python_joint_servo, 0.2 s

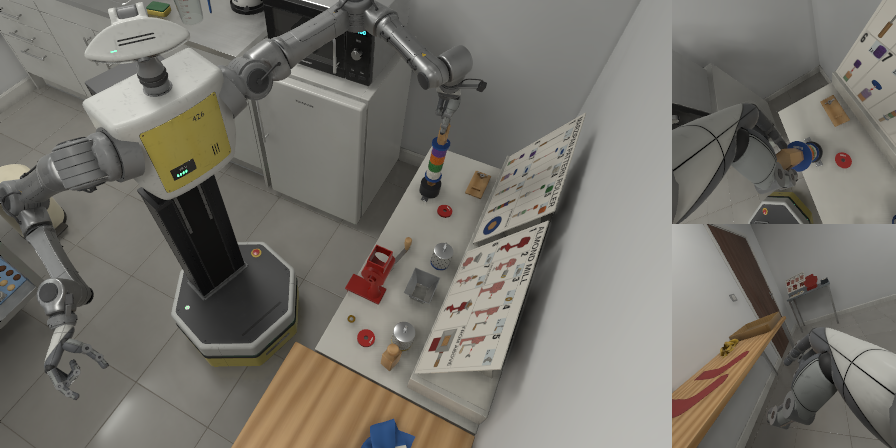R joints -51 27 10 124 -38 -21 145, 309 -527 946, 85 17 -49, 24 -97 7, 48, tips 11 7 134, 16 95 136, 7 47 80, -11 44 71. L joints 23 100 -28 102 90 -91 129, 482 646 1100, 17 -39 -91, 38 -82 42, 20, tips 14 -25 134, 16 -75 135, 7 -47 80, -11 -43 71. Torso joints 802. Base. Camera 983 -332 2064, -41 41 -81, 71 70 -1
right.servo_j([-0.896, 0.477, 0.174, 2.172, -0.662, -0.368, 2.525])
right.gripper.move(0.048)
right.move_thumb(0.011, 0.007, 0.134)
right.move_index(0.016, 0.095, 0.136)
right.move_middle(0.007, 0.047, 0.080)
right.move_ring(-0.011, 0.044, 0.071)
left.servo_j([0.404, 1.744, -0.483, 1.780, 1.572, -1.580, 2.251])
left.gripper.move(0.020)
left.move_thumb(0.014, -0.025, 0.134)
left.move_index(0.016, -0.075, 0.135)
left.move_middle(0.007, -0.047, 0.080)
left.move_ring(-0.011, -0.043, 0.071)
torso.move(0.802)
base.move(0.000, 0.000, 0.000)

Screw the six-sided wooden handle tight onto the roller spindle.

right.move_thumb(0.012, 0.006, 0.134)
right.move_index(0.017, 0.095, 0.136)
left.gripper.move(0.015)
left.move_thumb(0.015, -0.027, 0.134)
left.move_index(0.016, -0.070, 0.135)
left.move_ring(-0.011, -0.043, 0.070)
